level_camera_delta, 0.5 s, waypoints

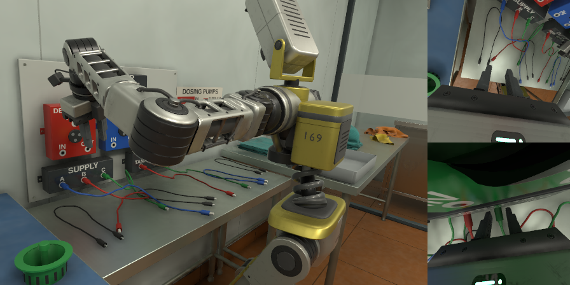R -196 373 1139, -37 88 30, 63 0 77, 31. L -272 181 693, -5 92 39, 53 -31 79, 31. Base. Camera 460, 2 24 97, 100 -8 0

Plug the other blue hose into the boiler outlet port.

R566452491500462501500 L500500500
